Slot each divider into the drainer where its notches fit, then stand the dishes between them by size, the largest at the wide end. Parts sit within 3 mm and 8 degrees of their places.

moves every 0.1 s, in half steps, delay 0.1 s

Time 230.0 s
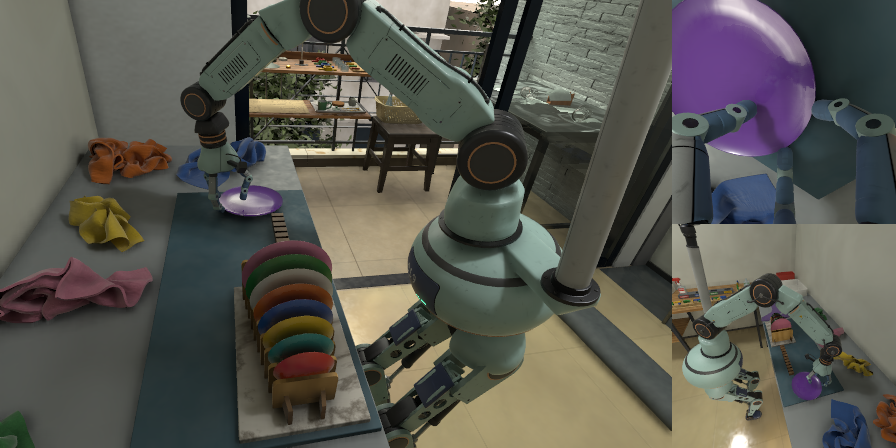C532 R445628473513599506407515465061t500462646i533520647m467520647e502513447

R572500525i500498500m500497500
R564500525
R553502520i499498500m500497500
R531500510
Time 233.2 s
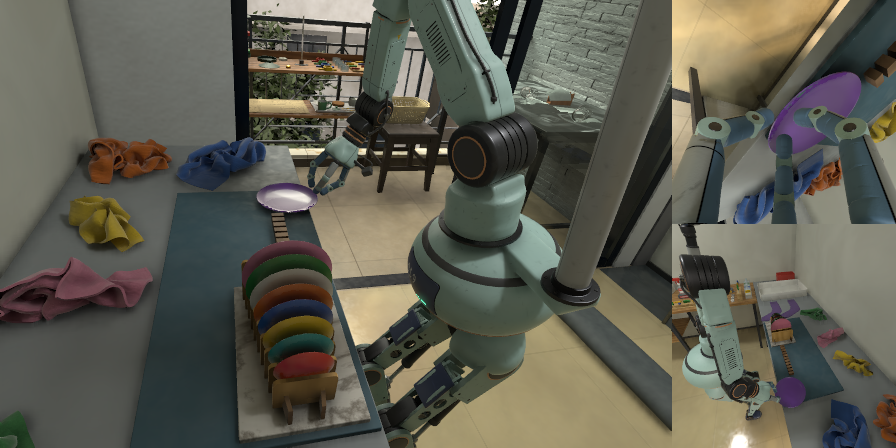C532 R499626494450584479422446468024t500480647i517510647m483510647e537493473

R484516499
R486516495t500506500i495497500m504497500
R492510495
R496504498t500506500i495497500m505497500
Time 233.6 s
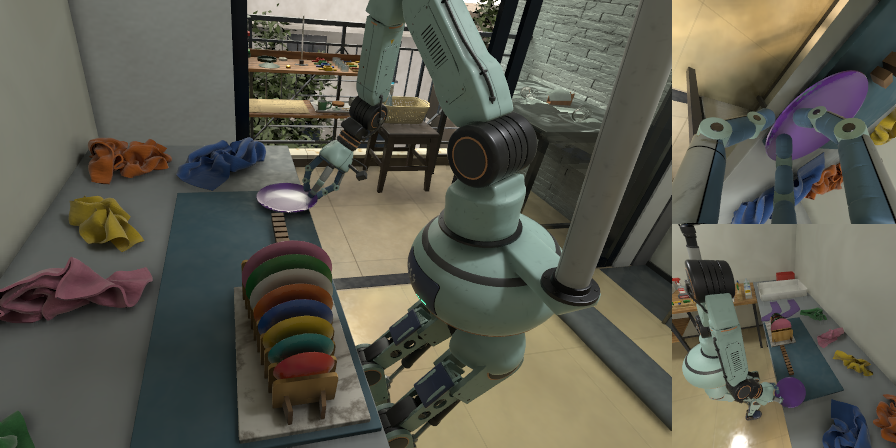C532 R495629494450584479422446468019t500483647i515509647m484509647e535495475

R500502500t500501500i495497500m505497500
Rt500500499i495497500m505497500
Ri495497499m505497499
R500500500i495497499m505496499
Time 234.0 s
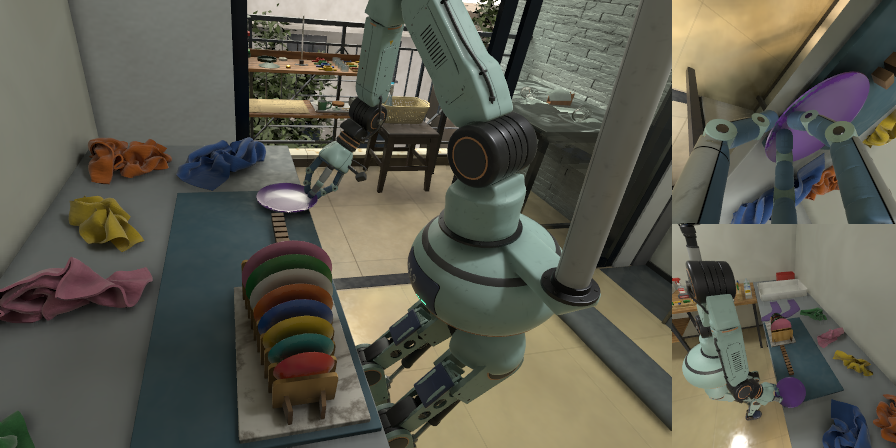C532 R495629494450584479423446468010t500485647i510506647m490506647e534496475

Ri495497500m505497500
Rm504497500
Rt500504498i495497497m504497497
Rt500510495i488493491m512493491
Rt500516492i481489485m519489485
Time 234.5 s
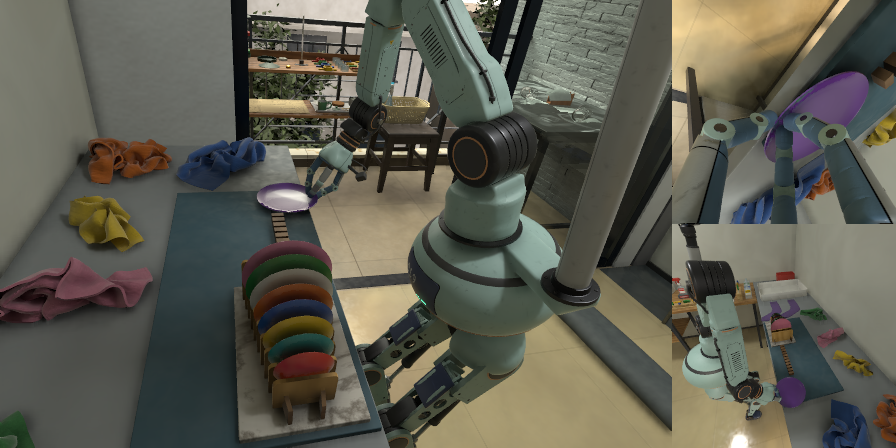C532 R495629494450584479423446468004t500485646i506504647m493504647e534496475

Rt500517491i480488484m520488484
hold
Rm519489485
hold
R500498500
R500482500
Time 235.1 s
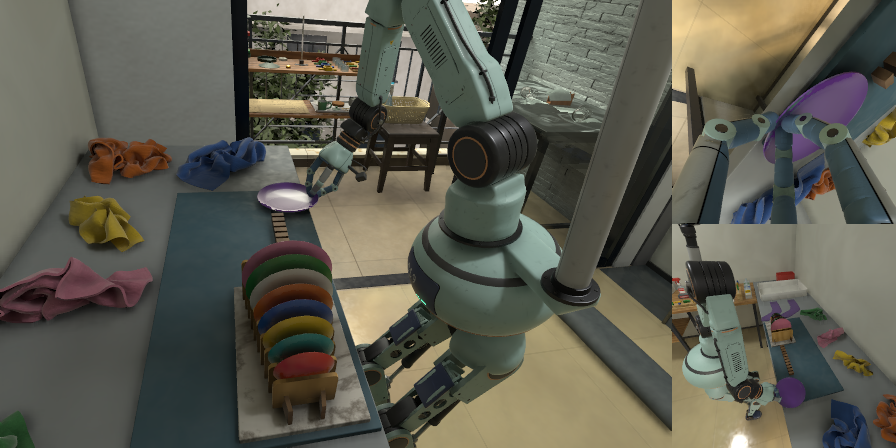C532 R495629494450584479423445468001t500486646i505503646m495503646e534496475

R500462498
R499442484498510494500
R498428470493520487500
R495424458491524481500
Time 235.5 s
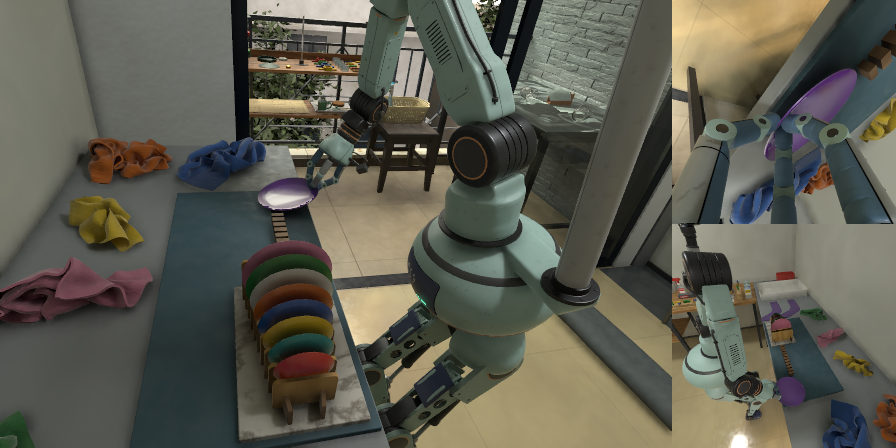C532 R495622492451585480421447471000t500488645i505503646m495503645e537490468

R496426452490528479500t500513493
R494428451490530479500
R496428452488530479500
R494428451488530479500
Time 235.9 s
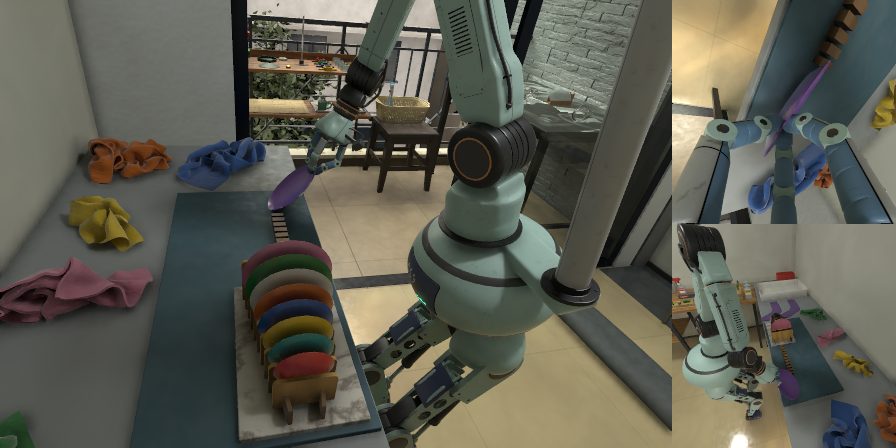C532 R495605482459590483410458491000t500489644i505503646m495503645e545479448

R494428451488532479500t500512494
R494428451488532479500
R494430449488532479500
R494440445487532481500
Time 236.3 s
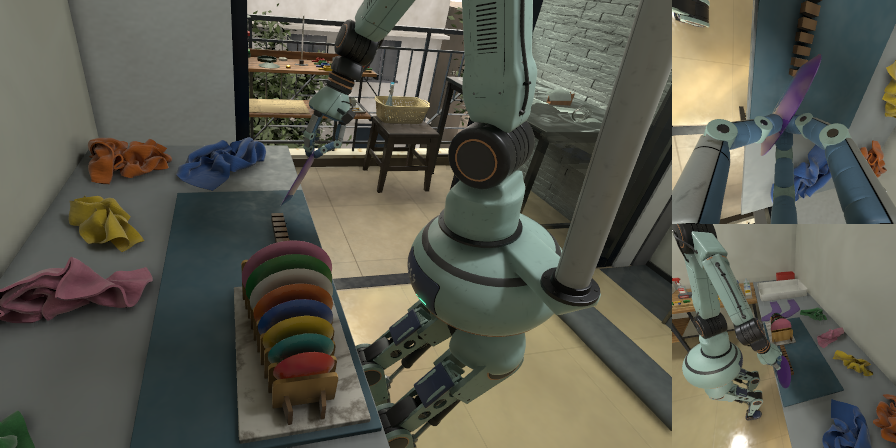C532 R494591473469594484405471513000t500490643i505503646m495503645e556473432

R494448441487530481500
R493458435488530479500
R491464429488532479500
R492472423488532479500
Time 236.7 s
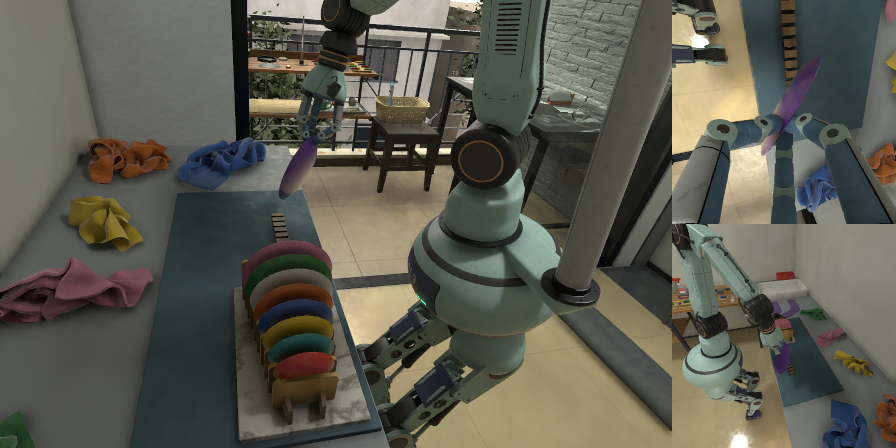C532 R493578458481597482409490539000t500490644i505503646m495503645e564472425

R492480421487530481500
R492484417487530481500
R492486417488532479500
R490488415488532479500
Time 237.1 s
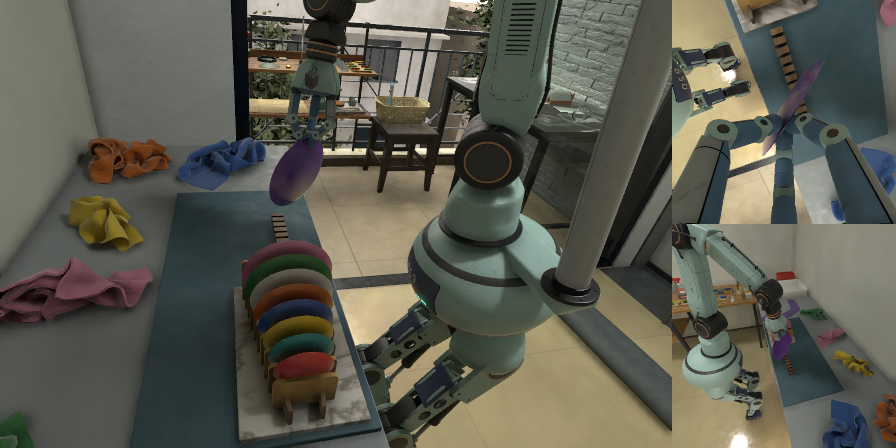C532 R492573443490597478418505557000t500490644i505503646m495503645e567471423

R490490415488532479500
R490488415487530481500
R492488415487530481500
R492488415486532479500
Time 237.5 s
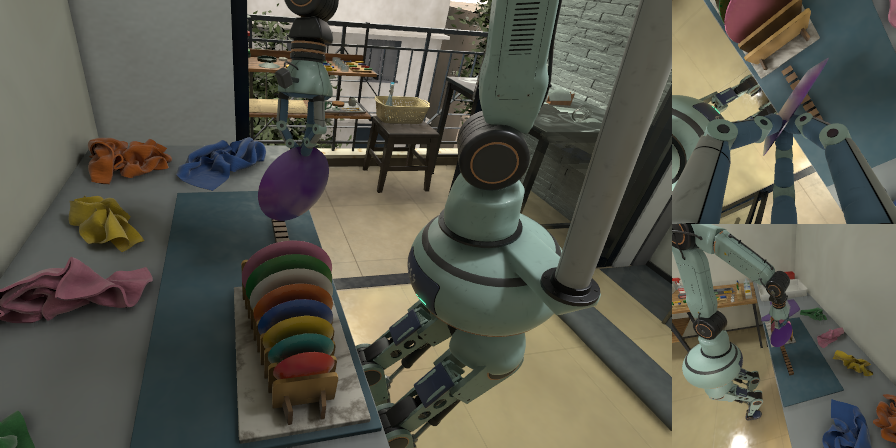C532 R490570422501596471438524575000t500490644i505503646m495503645e566471424

R490488413486532479500
R490488415487532481500
R492488417487532481500
R493490427487526483500
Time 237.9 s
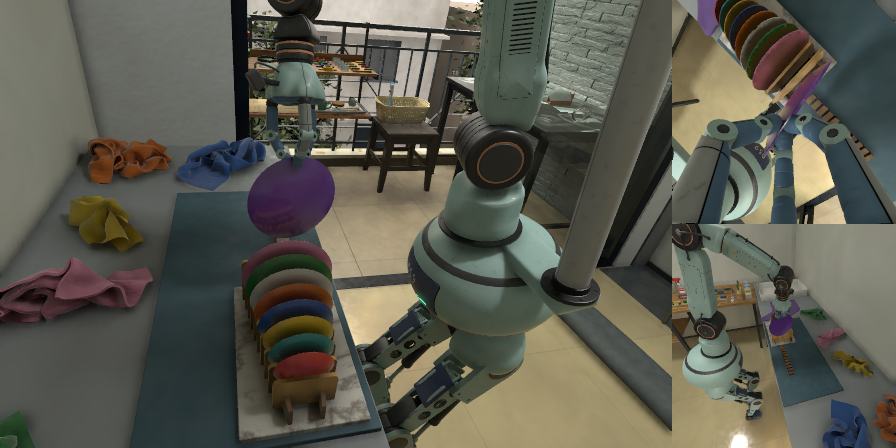C532 R489567403508592462462538584000t500490644i505503646m495503645e563472425

R494494445491520487500
R496496470495512492500
R499498490
hold
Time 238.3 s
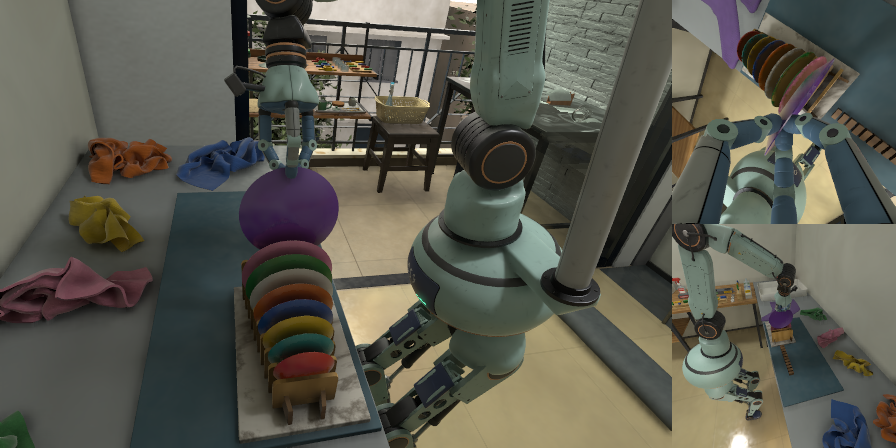C532 R488566390511589456479546586000t500490644i505503646m495503645e560472424

hold
hold
hold
R500516500504502506500
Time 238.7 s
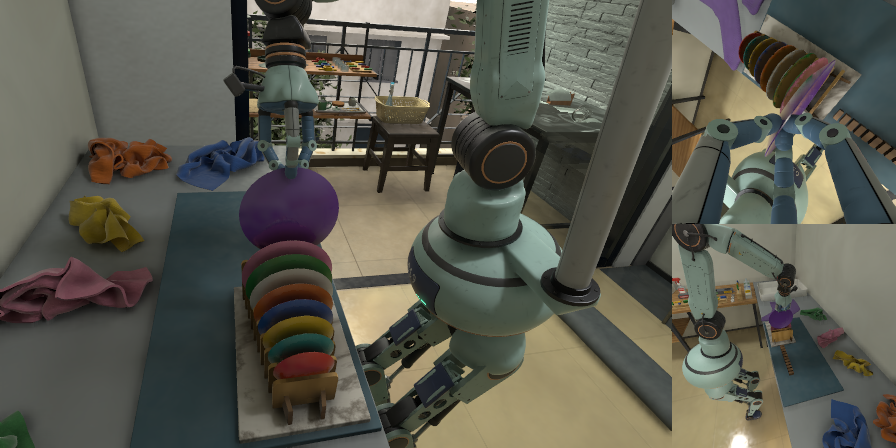C532 R488566390511589455480546586000t500489644i505503646m495503645e559472424

R500536498509504509500
R502548498508504507500
R500554498
R498556500
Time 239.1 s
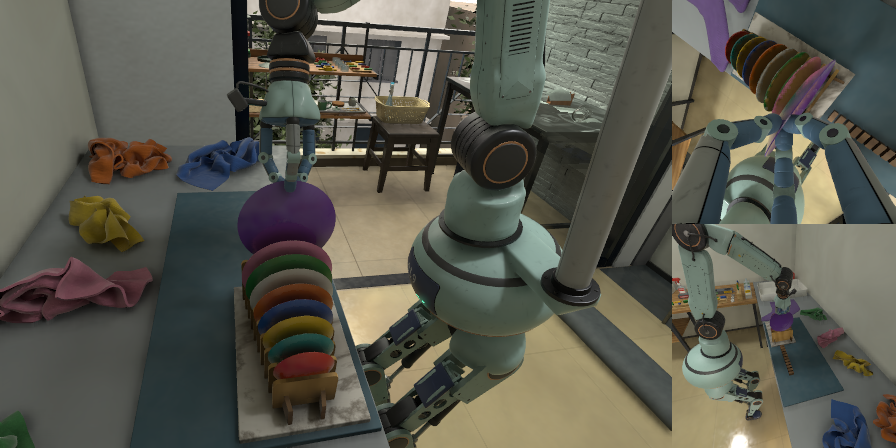C532 R488573390506591459480542589000t500489644i505503646m495503645e559472424

R500556500
R502546496506500500500
R503534490510500503500
R503528490508500503500
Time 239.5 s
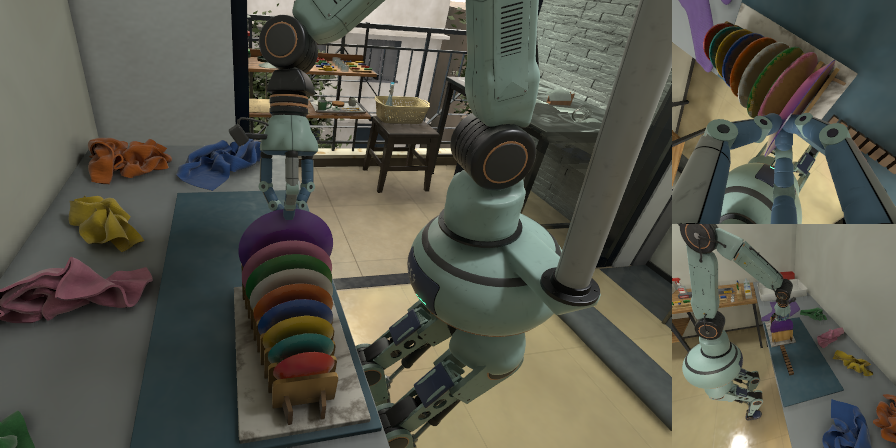C532 R488584390506591459480541589000t500489644i505503646m495503645e553474423

R502522494504500502500
R500510498
R500502500
hold
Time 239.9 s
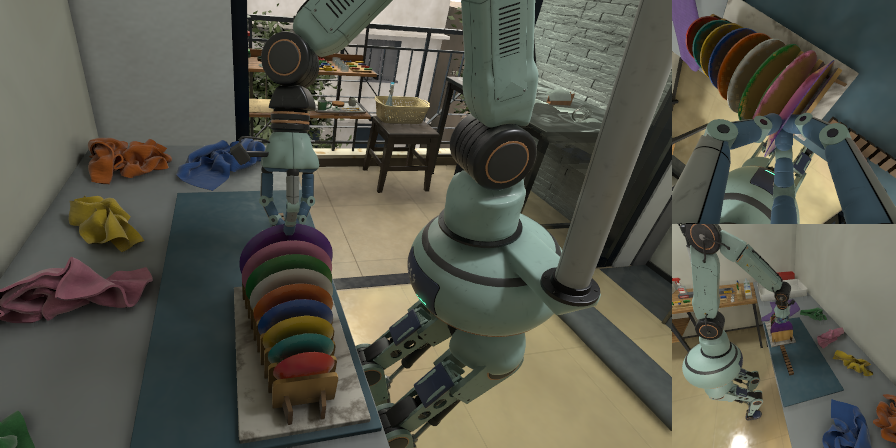C532 R488590388505593464479536591000t500489644i505503646m495503645e551475422

R500498500502500500500
hold
R500498500500500500500
hold
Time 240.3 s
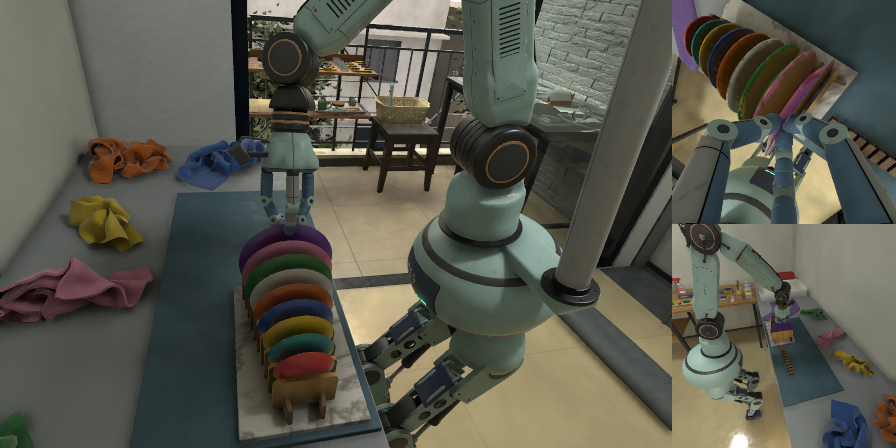C532 R488590388504593465479536591000t500489644i505503646m495503645e551475422

R500500500t500511494i482490486m518490487
Rt500505497i492495492m508495493
R500500498t500495501i505503499m495503499
Rt500491502i512506501m488506501
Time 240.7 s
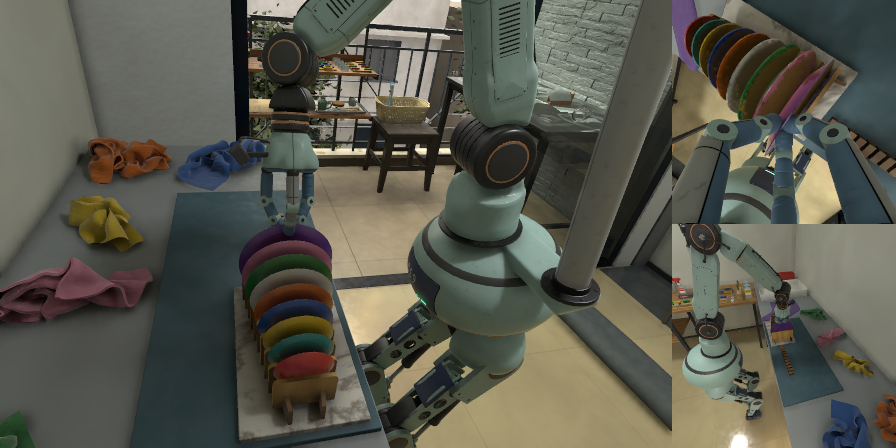C532 R488590388504593464479536591000t500489644i505503645m494503645e551475422

Rt500491503i511506502m489506502
Rt500494502
R500496502t500498501
R500490506
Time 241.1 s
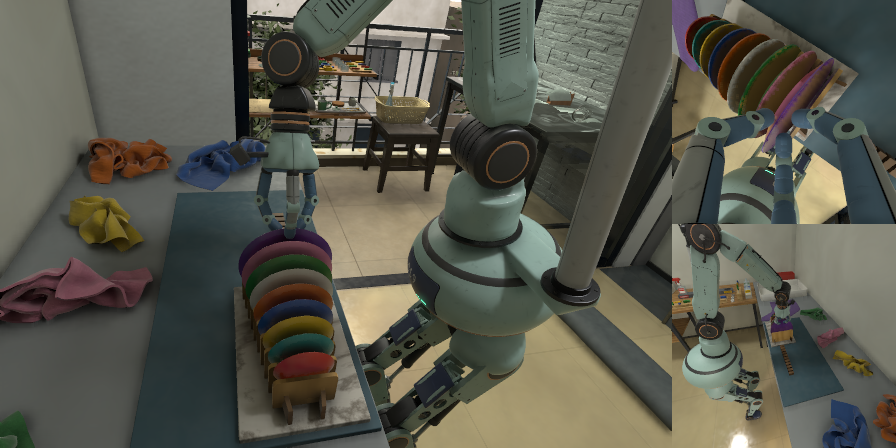C532 R488590388504593464479536591022t500480647i516509646m484509646e551475422

R499480510
R499466512
R499464512
R500480506
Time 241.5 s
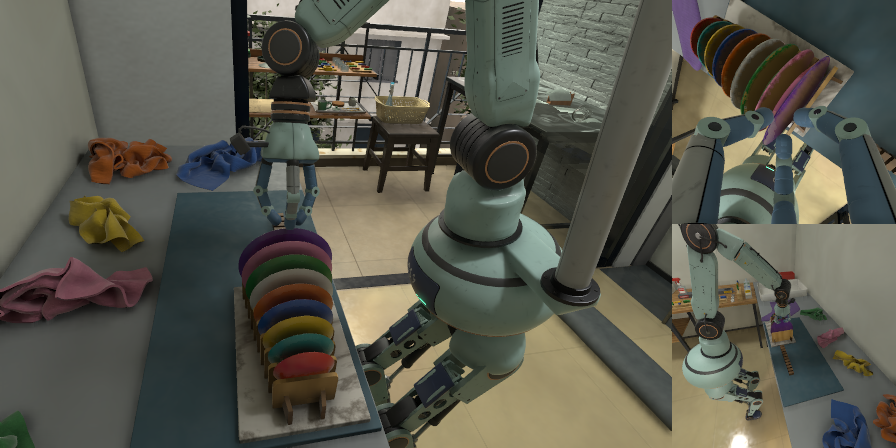C532 R488586389504593464479536591024t500479647i517510647m483510647e554474423

hold
hold
hold
R508484507t500498499i503502500m497502500
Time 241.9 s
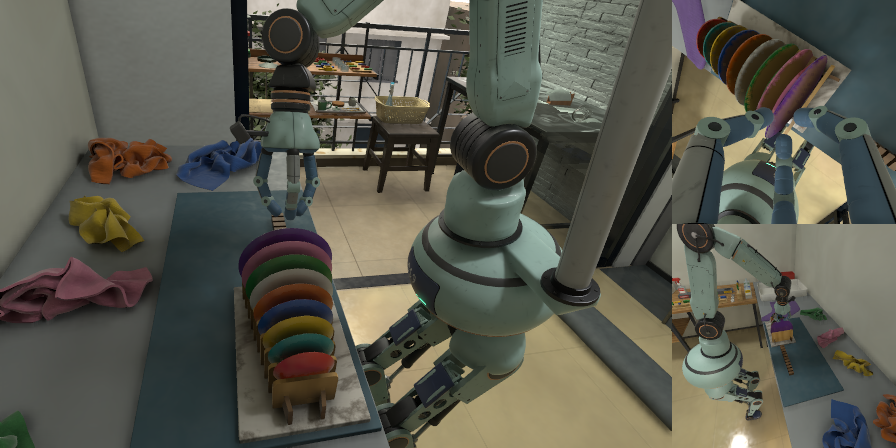C532 R488583390504593464479536591024t500479647i517510647m483510647e555473423

R513464515t500488499i511507500m488507500
R520446526t500488500
R524434530
R526430532m497502500
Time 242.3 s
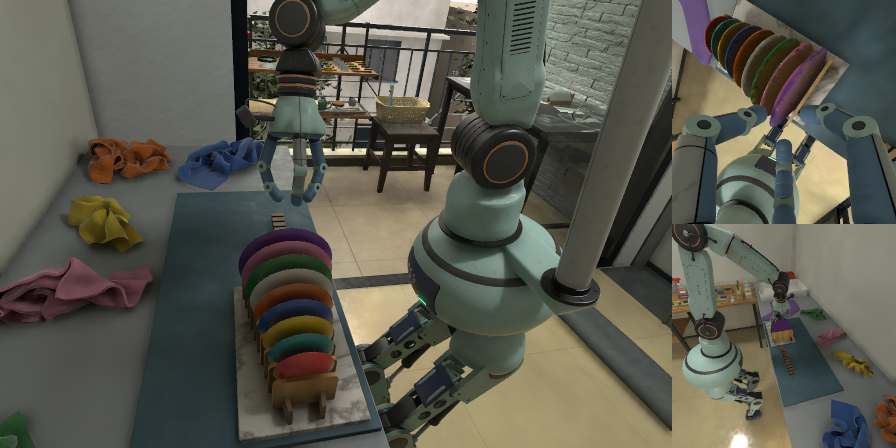C532 R490577393504593464479536591038t500473646i523513647m477513647e562472425

R526432532
R522442526i501500500
R515458517
R507478509
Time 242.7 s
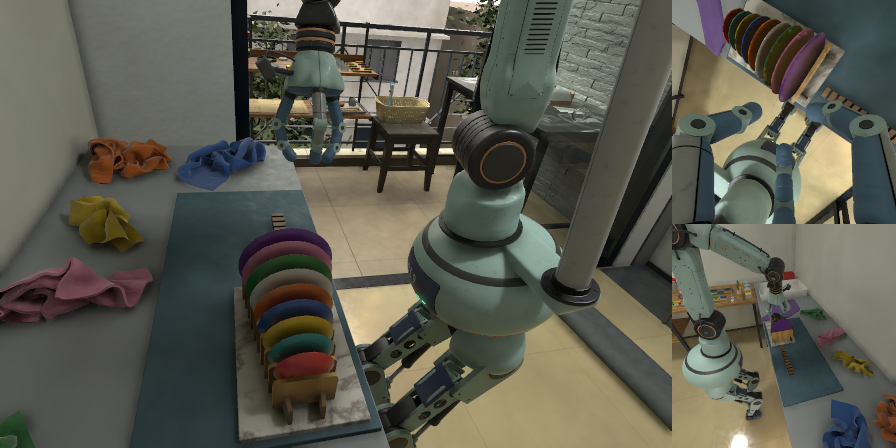C532 R496561400504593464479536591049t500467647i528517647m472517647e575470425

hold
hold
hold
hold
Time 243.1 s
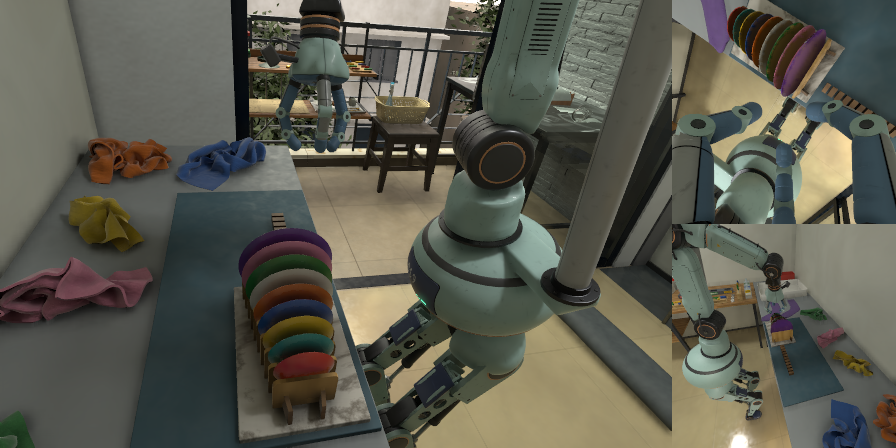C532 R497558401504593464479536591050t500467647i529516647m472517647e577470425

hold
hold
hold
hold
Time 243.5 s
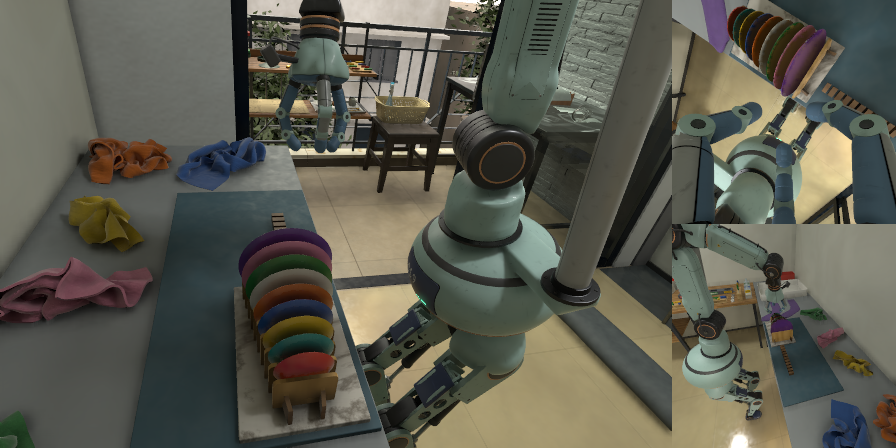C532 R497558401504593464479536591050t500467647i529516647m472517647e577470425

hold
hold
hold
hold
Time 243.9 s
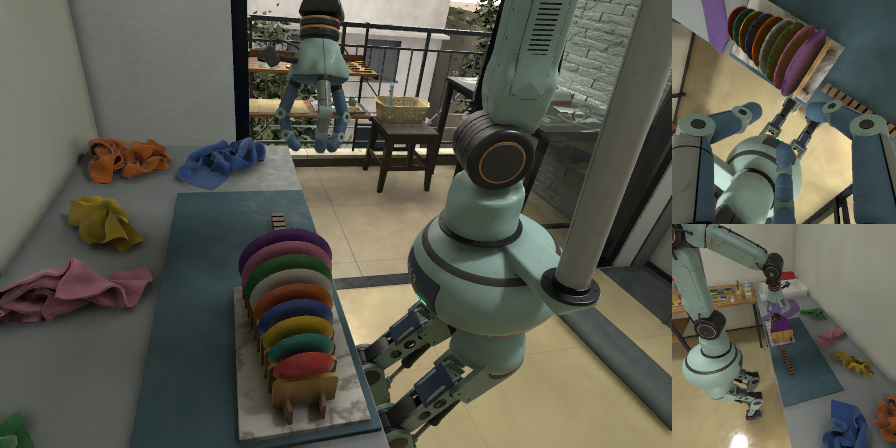C532 R497558401504593464479536591050t500467647i529516647m472517647e576470425

done
